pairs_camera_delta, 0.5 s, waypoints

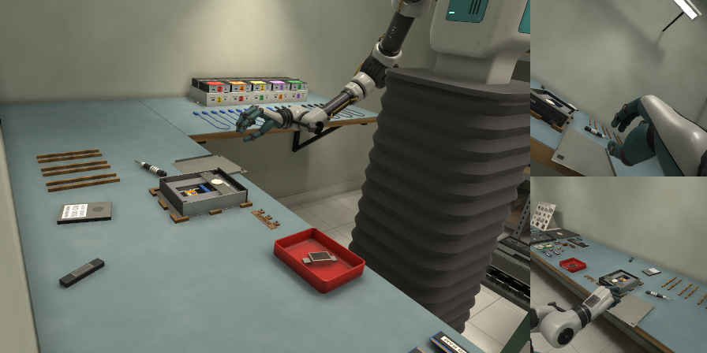R -61 -127 1118, -71 66 -24, -39 -65 -65, 21, tips 15 29 124, 24 65 126, 6 65 125, -10 40 66, -21 39 60. Base. Camera 1226, 9 -91 -40

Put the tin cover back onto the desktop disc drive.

position x=-12 y=+53 z=+32 rotation rx=+0.2 ry=-1.6 rz=-0.6 grip=+1 thumb thumb_x=+0 thumb_y=+0 thumb_z=+0 index index_x=+0 index_y=+0 index_z=+0 middle middle_x=+0 middle_y=+0 middle_z=+0 ring ring_x=+0 ring_y=+0 ring_z=+0 little little_x=+0 little_y=+0 little_z=+0 | base forward=+0 left=+0 turn_left=+0.0
